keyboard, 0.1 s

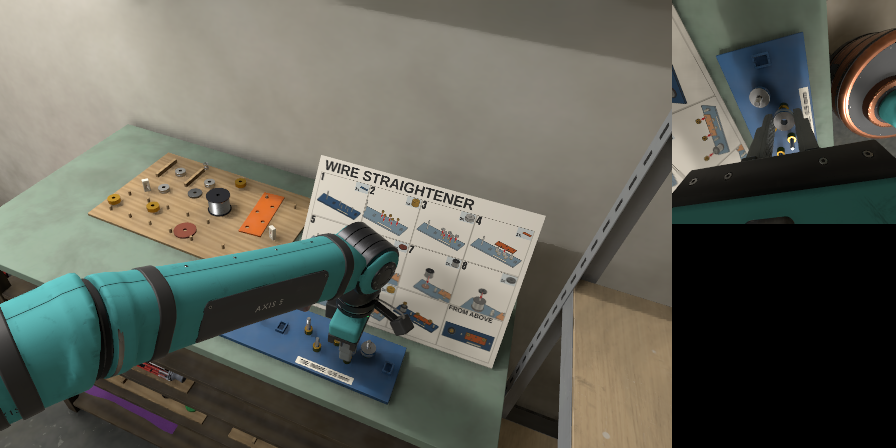R 70 703 465, 0 100 0, -38 0 -93, 27. Camera 763, 4 67 74, 100 -7 0

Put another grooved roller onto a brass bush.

> f2 x8
